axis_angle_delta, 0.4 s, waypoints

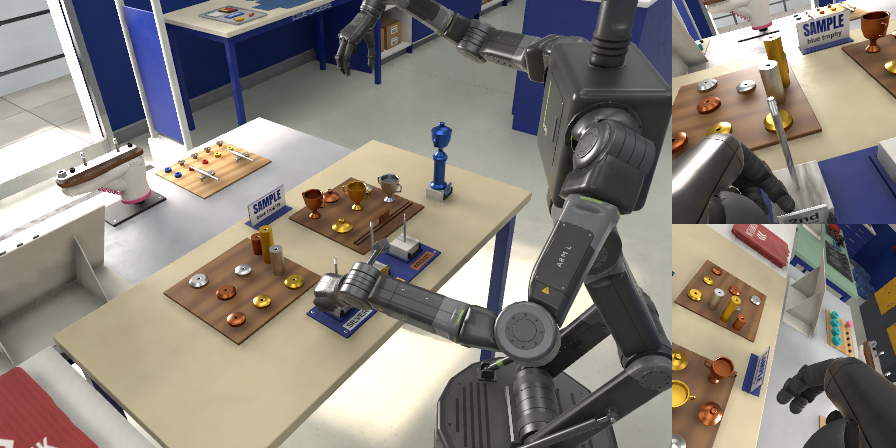R 519 -397 376, 1 0 -100, 71 71 0, 69, tips 15 5 124, 23 89 126, 7 88 126, -10 40 66, -21 39 60. L 486 196 54, -14 -39 -91, -91 42 -4, 2, tips 15 -34 125, 16 -60 126, 6 -43 73, -10 -41 64, -22 -40 58. Base. Camera 306 1117 926, 16 -80 -58, -99 -16 -6

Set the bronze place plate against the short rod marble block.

right position: 0.0 0.0 0.0; gripper: 6.9; thumb: 0.0 -0.1 -0.1; index: 0.0 0.0 0.0; middle: 0.0 0.0 0.0; ring: 0.0 0.0 0.0; little: 0.0 0.0 0.0
left position: 0.0 0.0 0.8; rotation: -0.37 -0.90 -0.24 0.2; gripper: 0.3; thumb: -0.1 0.1 0.0; index: 0.0 0.1 0.0; middle: 0.0 0.0 0.1; ring: 0.0 0.1 0.2; little: 0.1 0.1 0.1
base: 0.0 0.0 0.0
